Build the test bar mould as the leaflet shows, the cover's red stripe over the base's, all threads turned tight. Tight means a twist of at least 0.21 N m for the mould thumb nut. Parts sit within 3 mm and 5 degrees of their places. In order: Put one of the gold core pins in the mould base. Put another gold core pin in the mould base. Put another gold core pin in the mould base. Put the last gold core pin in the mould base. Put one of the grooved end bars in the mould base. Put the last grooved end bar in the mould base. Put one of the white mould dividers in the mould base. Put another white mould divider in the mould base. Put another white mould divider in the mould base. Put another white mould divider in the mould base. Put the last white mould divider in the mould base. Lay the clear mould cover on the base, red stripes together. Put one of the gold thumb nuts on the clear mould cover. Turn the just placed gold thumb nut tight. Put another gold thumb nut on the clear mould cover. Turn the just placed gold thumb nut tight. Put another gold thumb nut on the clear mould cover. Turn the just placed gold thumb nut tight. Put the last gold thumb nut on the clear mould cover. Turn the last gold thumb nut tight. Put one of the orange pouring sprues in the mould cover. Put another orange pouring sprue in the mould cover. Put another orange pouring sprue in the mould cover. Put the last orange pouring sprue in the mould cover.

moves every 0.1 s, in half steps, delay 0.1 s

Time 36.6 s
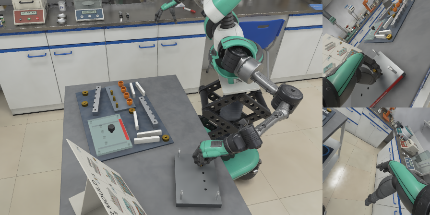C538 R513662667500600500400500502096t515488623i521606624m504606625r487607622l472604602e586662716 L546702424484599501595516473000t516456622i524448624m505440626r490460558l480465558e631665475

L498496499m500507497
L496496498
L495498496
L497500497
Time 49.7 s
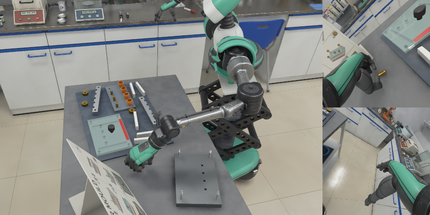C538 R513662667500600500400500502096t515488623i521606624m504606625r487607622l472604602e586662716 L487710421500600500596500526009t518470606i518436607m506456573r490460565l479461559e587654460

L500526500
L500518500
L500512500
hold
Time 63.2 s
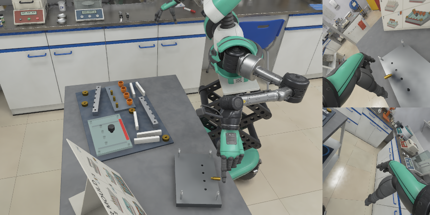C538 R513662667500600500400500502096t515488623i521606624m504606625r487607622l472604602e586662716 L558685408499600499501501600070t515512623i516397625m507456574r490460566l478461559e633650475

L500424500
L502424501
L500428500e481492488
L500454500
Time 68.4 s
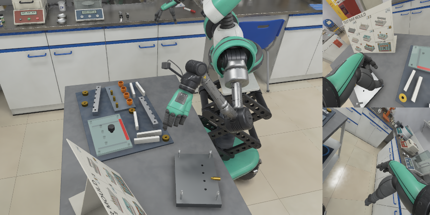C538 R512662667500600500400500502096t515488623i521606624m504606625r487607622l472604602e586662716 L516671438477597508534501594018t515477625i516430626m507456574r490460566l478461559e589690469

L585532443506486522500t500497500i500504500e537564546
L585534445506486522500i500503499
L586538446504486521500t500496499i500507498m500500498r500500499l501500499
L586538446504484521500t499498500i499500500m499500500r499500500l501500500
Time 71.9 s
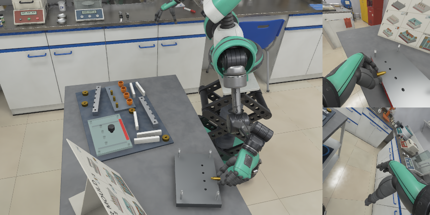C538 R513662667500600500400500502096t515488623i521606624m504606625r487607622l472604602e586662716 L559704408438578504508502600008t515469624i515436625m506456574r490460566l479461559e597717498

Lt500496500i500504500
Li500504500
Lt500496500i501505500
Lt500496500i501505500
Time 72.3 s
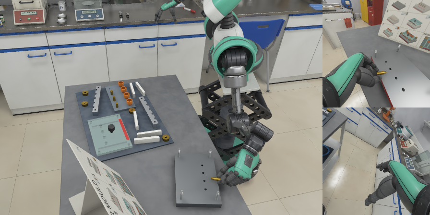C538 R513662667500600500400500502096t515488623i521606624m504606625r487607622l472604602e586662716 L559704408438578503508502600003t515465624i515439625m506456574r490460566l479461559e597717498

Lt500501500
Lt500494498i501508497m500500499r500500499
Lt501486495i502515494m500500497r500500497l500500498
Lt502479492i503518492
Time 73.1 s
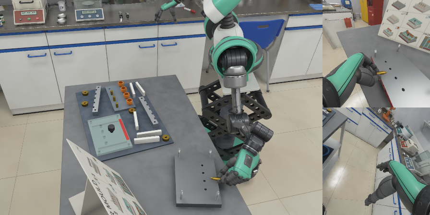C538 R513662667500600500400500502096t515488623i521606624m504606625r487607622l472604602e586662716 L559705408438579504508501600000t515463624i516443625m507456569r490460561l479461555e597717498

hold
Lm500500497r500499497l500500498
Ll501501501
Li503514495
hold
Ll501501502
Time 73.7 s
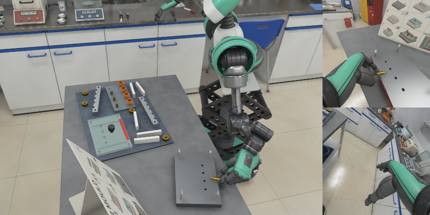C538 R513662667500600500400500502096t515488623i521606624m504606625r487607622l472604602e586662716 L559705408438579504508501600000t515463624i516442625m507456566r491459558l480461554e597717498

Lt503481493
L496504500l501501502
hold
hold
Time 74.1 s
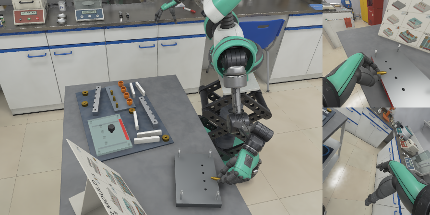C538 R513662667500600500400500502096t515488623i521606624m504606625r487607622l472604602e586662716 L559705408438579504508501600000t515463624i517442625m507456565r491459558l480462557e597717499

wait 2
Le522498501
Le551492502
Le573484503
L498504499e579476503
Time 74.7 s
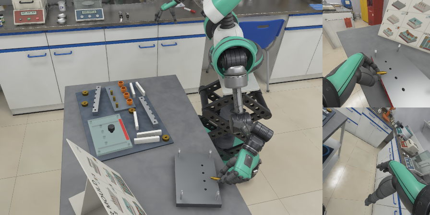C538 R513662667500600500400500502096t515488623i521606624m504606625r487607622l472604602e586662716 L559705408438579504508501600000t515463624i517442625m507456565r491459558l480462557e606716499

Le579470503
Le575466502
Le574460499
Le572456498
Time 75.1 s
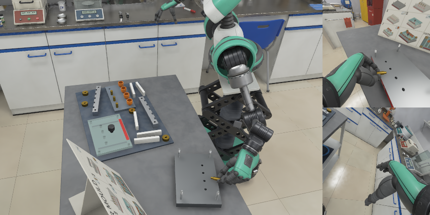C538 R513662667500600500400500502096t515488623i521606624m504606625r487607622l472604602e586662716 L559705408438579504508501600000t515463624i518442625m507456565r491459558l480462557e621709499

L498502499e569450497
Le560450497
hold
hold
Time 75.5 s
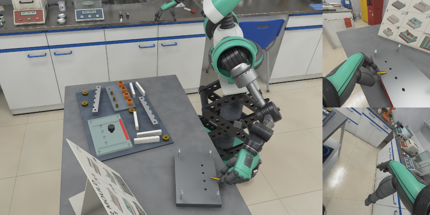C538 R513662667500600500400500502096t515488623i521606624m504606625r487607622l472604602e586662716 L559705408438579504508501600000t515463624i518442625m507456565r491459558l480462557e632700498

hold
L498490499501500498500
L496480500500502496500
L493476497498506488500
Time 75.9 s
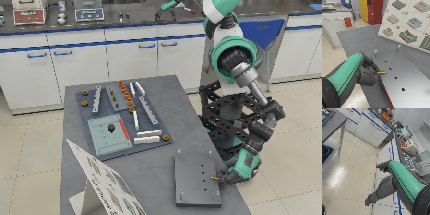C538 R512662667500600500400500502096t515488623i521606624m504606625r487607622l472604602e586662716 L559703408439579505508501600000t515462624i518441626m507456565r491459558l480462557e632699497

L491482496497512481500
L490488493497516477500e506462466
L490492493497516477500
L490492493497516477500
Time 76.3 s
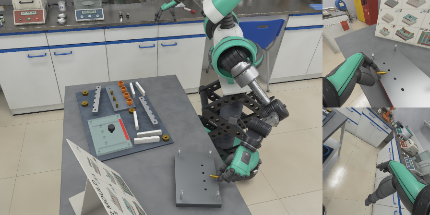C538 R512662667500600500400500502096t515488623i521606624m504606625r487607622l472604602e586662716 L557701407452587508518501598000t515462624i518441626m507456565r491459558l480462557e632693490

L489492495494516478500
L489490495494516478500
L488492497494516478500
L489492495492516477500
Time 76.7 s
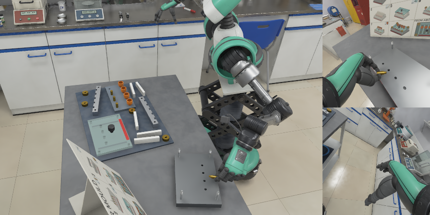C538 R512662667500600500400500502096t515488623i521606624m504606625r487607622l472604602e586662716 L556699406467594509529501596000t515462624i518441626m507456565r491459558l480462557e631687484

L489494495492516477500
L489492495492516479500
L489492495490516478500
L491494496490516478500
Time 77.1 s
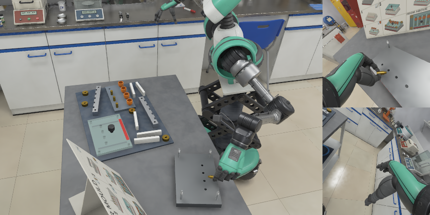C538 R512662667500600500400500502096t515488623i521606624m504606625r487607622l472604602e586662716 L554698405483598506540502592000t515462624i518441626m507456565r491459558l480462557e630682480

L490494498490516478500
L488494497489516480500
L488494497489516480500
L488494497487516479500e488488486
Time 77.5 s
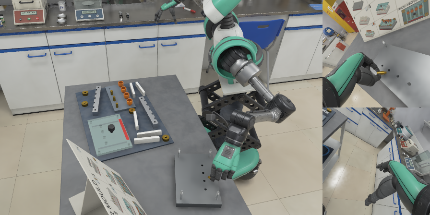C538 R512662667500600500400500502096t515488623i521606624m504606625r487607622l472604602e586662716 L552698404498600499551502586000t515462624i518441626m507456565r491459558l480462557e628678477

L490494498487514479500e485500489
L490494498486514481500e487498490
L490496498486516481500e492494492
L490496498486516481500
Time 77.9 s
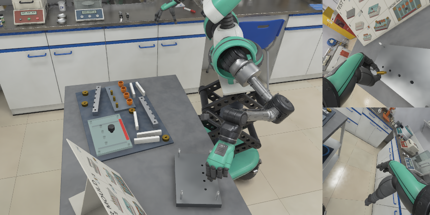C538 R512662667500600500400500502096t515488623i521606624m504606625r487607622l472604602e586662716 L551697403509599491558502581000t515462624i518441626m507456565r491459558l480462557e626677475

L490496498486516483500e492498494
L490496498486516483500e489506495
L490496498484516482500e493504497
L492498499484516482500e497496497
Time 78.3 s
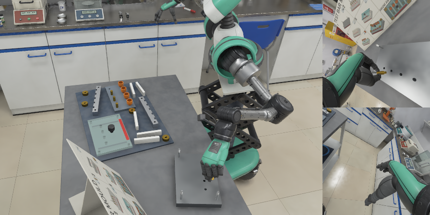C538 R513662667500600500400500502096t515488623i521606624m504606625r487607622l472604602e586662716 L549696402521595477569502573000t515462624i518441626m507456565r491459558l480462557e624677474

L492496499483516484500e501494498
L492496499483516484500
L492496499482516486500e499506502
L490496498482516486500e497512503
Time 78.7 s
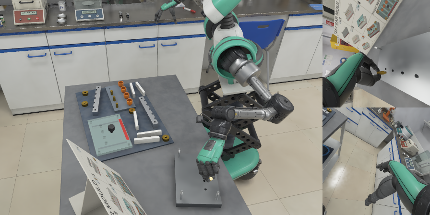C538 R512662667500600500400500502096t515488623i521606624m504606625r487607622l472604602e586662716 L548695401527589465576503565000t515462624i518441626m507456565r491459558l480462557e624676473

L492498499482516486500e498512504
L492498499480516485500
L494498499480516487500
L492498499481516488500
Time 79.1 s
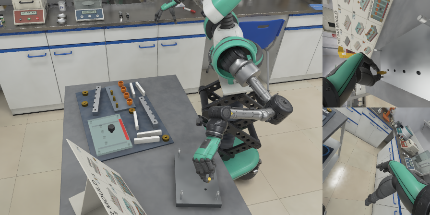C538 R512662667500600500400500502096t515488623i521606624m504606625r487607622l472604602e586662716 L546694401531580448584503555000t515462624i518441626m507456565r491459558l480462557e625677474

L494500499481516488500
L494500499479516489500e507510509
L494502499481516489500e505522513
L494508499483512493500
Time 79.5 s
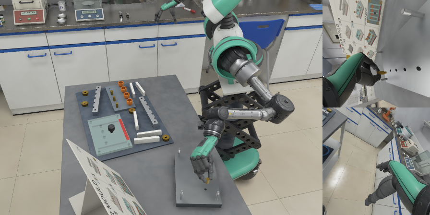C538 R512662667500600500400500502096t515488623i521606624m504606625r487607622l472604602e586662716 L545694400530569434589503545000t515462624i518441626m507456565r491459558l480462557e626679476

L496516498489508495500
L498514499494504498500
hold
hold
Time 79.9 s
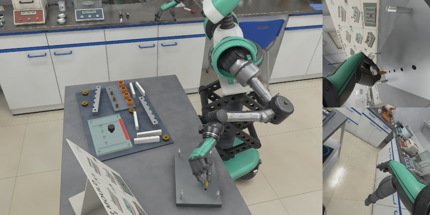C538 R512662667500600500400500502096t515488623i521606624m504606625r487607622l472604602e586662716 L544696399529565430591503541000t515462624i518441626m507456565r491459558l480462557e627680477

hold
L503508499498502504500
L505516498497504507500
L504514500497504507500
L502506501
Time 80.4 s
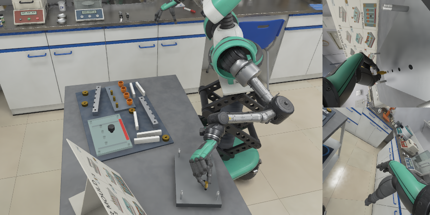C538 R512662667500600500400500502096t515488623i521606624m504606625r487607622l472604602e586662716 L544698399526565428592507539000t515462624i518441626m507456565r491459558l480462557e629682479

L500500500
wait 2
L500500500501500503500
hold
L501502498501502503500
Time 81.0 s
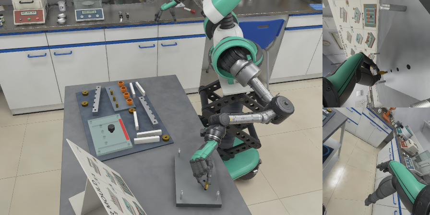C538 R512662667500600500400500502096t515488623i521606624m504606625r487607622l472604602e586662716 L544699399524565428592508539000t515462624i518441626m507456565r491459558l480462557e629682480

L501504498
L500506500
L499508502
hold
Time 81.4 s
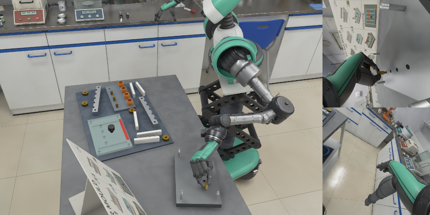C538 R512662667500600500400500502096t515488623i521606624m504606625r487607622l472604602e586662716 L544699399523566428592509538000t515462624i518441626m507456565r491459558l480462557e629683480

hold
L500500500
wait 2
L500502500
L500506500
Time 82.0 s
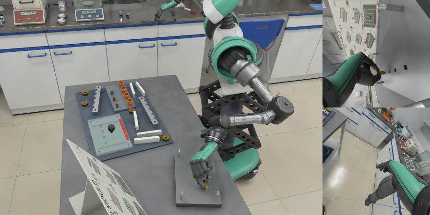C538 R512662667500600500400500502096t515488623i521606624m504606625r487607622l472604602e586662716 L544700399523566428592509538000t515462624i518441626m507456565r491459558l480462557e629683480

L500506500
L500506500
hold
hold
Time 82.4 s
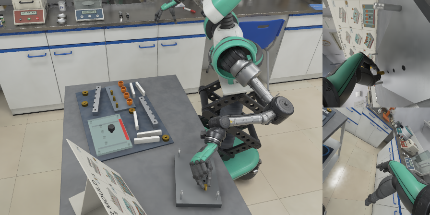C538 R512662667500600500400500502096t515488623i521606624m504606625r487607622l472604602e586662716 L544701399523566428592509538000t515462624i518441626m507456565r491459558l480462557e629683480

hold
Lt502491497i501508498l500501501
Lt501500500i500501500l500500501
Lt500501500i500499500l500499500
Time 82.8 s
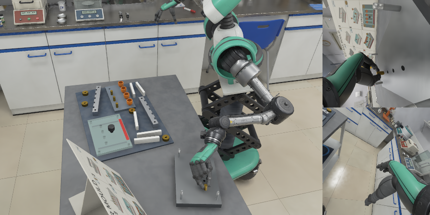C538 R512662667500600500400500502096t515488623i521606624m504606625r487607622l472604602e586662716 L544701399523566428592509538000t515462624i518440626m507456565r491459558l480463557e629683480

Lt500502500i500499500l500499499
Lt500502500i500498500
Lt501502500i500498500l501500500
Lt501506500i499496499m500500503r500500503l500500501
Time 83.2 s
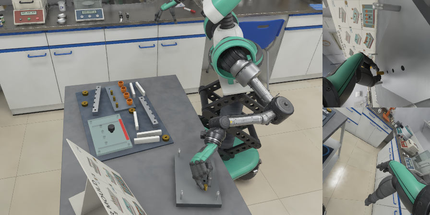C538 R512662667500600500400500502096t515488623i521606624m504606625r487607622l472604602e586662716 L544702399523566428592509538003t514465624i518439626m507456565r491459557l479462556e629683480

Li498497499m500500506r500501504
Lt500504500m500500506l500500501
Lt500502500m500500502l500499501
Lm500500502r499500502
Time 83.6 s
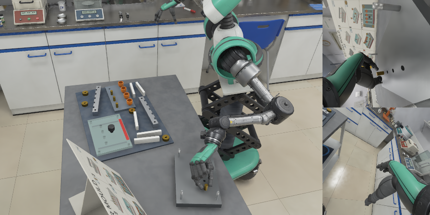C538 R512662667500600500400500502096t515488623i521606624m504606625r487607622l472604602e586662716 L544702399523566428592509538010t515470624i516435625m507456571r491460561l479462557e629683480

Li499500500m500500502l500499501
Lr500500502l500500501
Lm500500502r500500502l500500501
Lr500500502
L500496500r500500502
L500486500
L500472500
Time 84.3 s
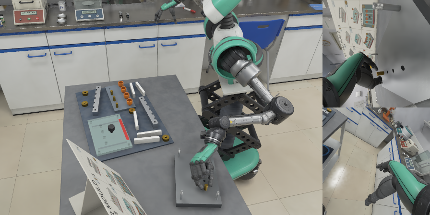C538 R512662667500600500400500502096t515488623i521606624m504606625r487607622l472604602e586662716 L544701399523566428592509538010t515471624i515435625m507456574r490460565l478461559e629683480

L502454501
L500444500
L500458500
hold
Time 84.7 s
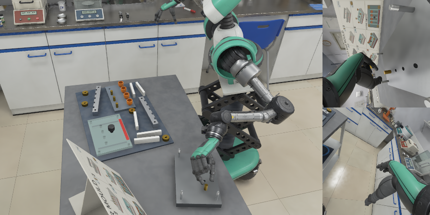C538 R512662667500600500400500502096t515488623i521606624m504606625r487607622l472604602e586662716 L544693399523566428592509538010t515471624i515435625m507456574r490460565l478461559e629682479

hold
hold
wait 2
Lt500505501i500494501m499500504
Lt500517503i501483503m498495523
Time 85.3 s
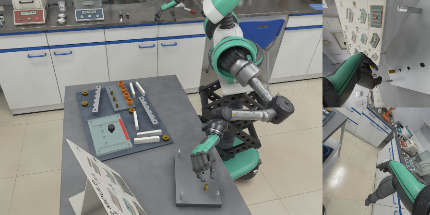C538 R512662667500600500400500502096t515488623i521606624m504606625r487607622l472604602e586662716 L544691399523566428592509538012t515472624i515433625m506457575r490460565l478461559e628681479

Lt500529502i503472502m498473543
Lt500533498i507470498m501449543
Lt500524496i505479496m502450524
Li504489497m501469507
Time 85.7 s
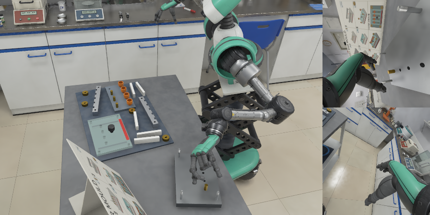C538 R512662667500600500400500502096t515488623i521606624m504606625r487607622l472604602e586662716 L544691399523566428592509538087t515508624i521400626m506410626r490460565l478461559e628681479

Li503494498m500483500
Li502497499
L499498502t500498501i501503501m500502499
L494492508502500501500t500492501i500508500m500511499
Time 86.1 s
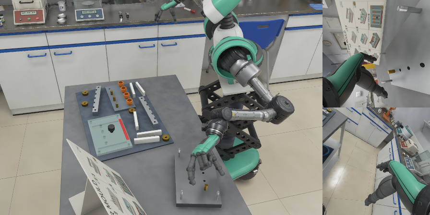C538 R512662667500600500400500502096t515488623i521606624m504606625r487607622l472604602e586662716 L544691399523566428592509538096t515512623i524397625m506396626r490460565l478461559e628681479

L488486517502502501500t500489501i500511500m500511500
L479484528504504502500t500487501i500509499m500512500
L469484541507506503500i500510499m500512500
L458484558511508505500i500512500m500512500
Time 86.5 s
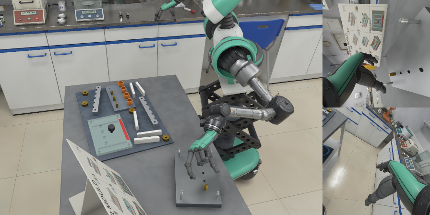C538 R512662667500600500400500502096t515488623i521606624m504606625r487607622l472604602e586662716 L540689405521568430593509536070t515497626i524411625m506412625r490460565l478461559e627681478

L448486571513510506500t500496498i500513500m500512500e484494487
L439490581513510506500t500492499i500512500m500512500e479490482
L436490584515510504500t500489500i500512500m500512500e473490477
L434492587515512504500t500488500i500510500m500505500e469490476
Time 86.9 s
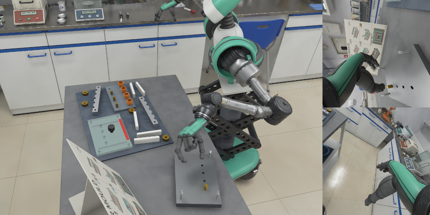C538 R513662667500600500400500502096t515488623i521606624m504606625r487607622l472604602e586662716 L529687421514575435595509530046t515489624i524427625m506428625r490460565l478461559e623679474

L435492585515512504500t500489500i500504500m500505500e467488475
L435494585515512504500t500489500i500502500
L437496586515512504500t500499500i500502500
L436496588515512504500t501494498i500506499m500505498r500499499l501499499
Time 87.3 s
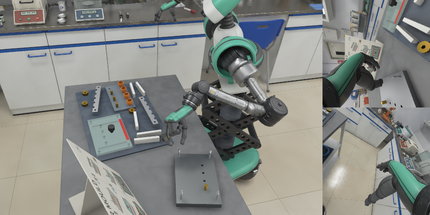C538 R512662667500600500400500502096t515488623i521606624m504606625r487607622l472604602e586662716 L516686438506581442597509523029t515477624i524433625m506433625r490460565l478461559e616677469

L434498587517512505500t500496500i500501500m500501500r500500501l501500500
L433496586517512505500t500495500i500501500m500502500r500500501
L435498585516512503500t500489498i499504499m500504499r500500498l500500498e446464473
L435498585516512503500t499500500i500499500m500499500r499500500l500500501
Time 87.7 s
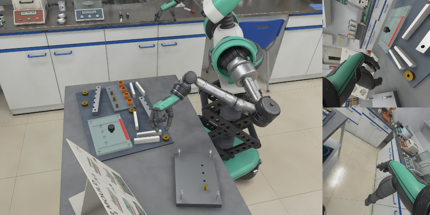C538 R512662667500600500400500502096t515488623i521606624m504606625r487607622l472604602e586662716 L504686454500587450598509517022t515473624i524436625m506435625r490460566l479461559e608674466

L435500585516512503500t500503501i500497501m500497501r500500501l500500501
L434498587516512503500
L434500587516512503500
L435500585516512503500
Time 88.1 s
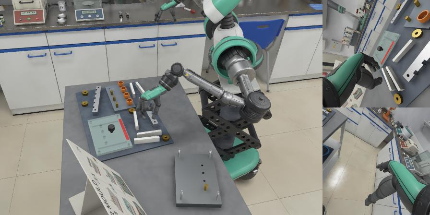C538 R512662667500600500400500502096t515488623i521606624m504606625r487607622l472604602e586662716 L490686475496592461599509509024t515473624i523434626m506434625r490460566l479461560e591662460

L435500585516512503500
L433500585516512503500
L433502586516512503500
L433502586516512503500
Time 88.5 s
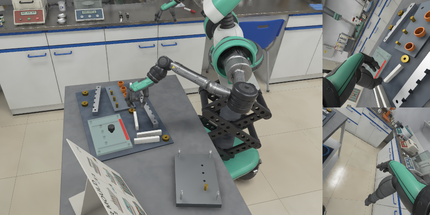C538 R512662667500600500400500502096t515488623i521606624m504606625r487607622l472604602e586662716 L476687493492596472600509502025t515473624i523434626m506434625r490460566l479461560e576650461

L434504587519512502500e427450519
L434504587517512501500e424458526
L433506586517514501500
L433504586517514501500
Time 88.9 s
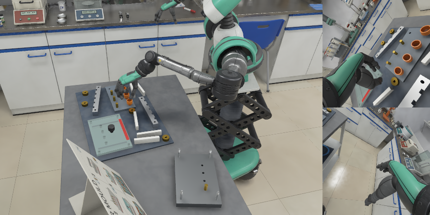C538 R512662667500600500400500502096t515488623i521606624m504606625r487607622l472604602e586662716 L463688511491598483600508495025t515473624i523434626m506434625r490460566l479461560e561640466

L433506586517512501500
L433510585517512501500
L437514582516512503500
L447516569514510502500
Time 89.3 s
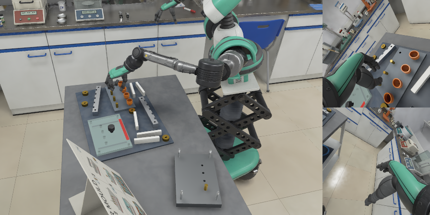C538 R512662667500600500400500502096t515488623i521606624m504606625r487607622l472604602e586662716 L450690529491600495599508488025t515473624i523434626m506434625r490460566l479461560e546635476

L457516555511508500500
L472520534506504501500e472496525
L484524517504502502500e482498516
L494518504
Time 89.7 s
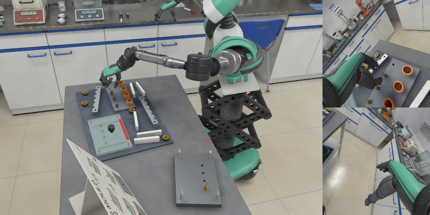C538 R512662667500600500400500502096t515488623i521606624m504606625r487607622l472604602e586662716 L444694537492600501598508485025t515473624i523434626m506434625r490460566l479461560e539634482

L500508500
hold
hold
hold
L501514503
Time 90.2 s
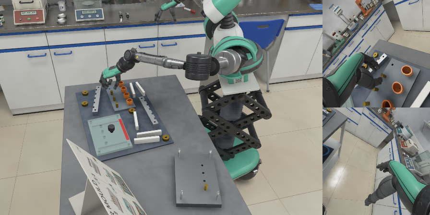C538 R512662667500600500400500502096t515488623i521606624m504606625r487607622l472604602e586662716 L444696538491600501598509485025t515473624i523434626m506434625r490460566l479461560e539634482

L502530505500502500500
L504536506
L501530503
L500522500
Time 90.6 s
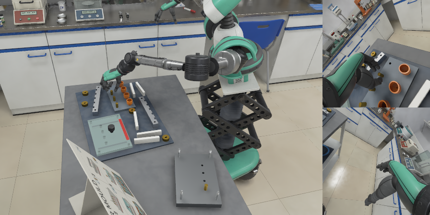C538 R512662667500600500400500502096t515488623i521606624m504606625r487607622l472604602e586662716 L444700538491600501598509484025t515473624i523434626m506434625r490460566l479461560e538635482

L501514498
hold
hold
hold
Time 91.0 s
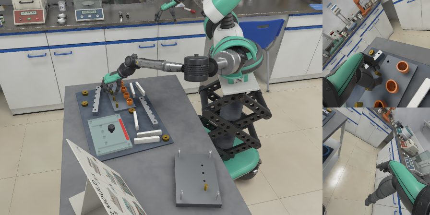C538 R512662667500600500400500502096t515488623i521606624m504606625r487607622l472604602e586662716 L445704538491600501598509484025t515473624i523434626m506434625r490460566l479461560e538636482

Lt500494500i500506500m500505500
hold
Lt500494500i500506500m500505500
Lt500495500i500506500m500505500
Lt500495500i500506500m500505500
